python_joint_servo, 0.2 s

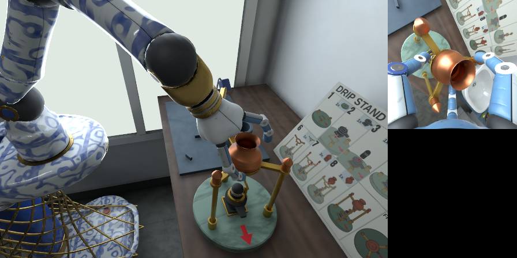R joints 7 30 -40 89 52 49 -8, 595 -285 240, 55 -3 -84, 42 -86 30, 95, tips 0 -56 147, 48 28 146, -48 28 147. Torso joints 497. Base. Camera 430 -582 574, 15 75 -64, 98 -20 -1
arm.servo_j([0.119, 0.515, -0.692, 1.553, 0.904, 0.861, -0.136])
arm.gripper.move(0.095)
arm.move_thumb(0.000, -0.056, 0.147)
arm.move_index(0.048, 0.028, 0.146)
arm.move_middle(-0.048, 0.028, 0.147)
torso.move(0.497)
base.move(0.000, 0.000, 0.000)

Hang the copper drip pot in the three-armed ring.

arm.servo_j([0.104, 0.470, -0.716, 1.550, 0.860, 0.897, -0.103])
arm.gripper.move(0.104)
arm.move_thumb(0.000, -0.061, 0.147)
arm.move_index(0.053, 0.031, 0.146)
arm.move_middle(-0.052, 0.031, 0.147)
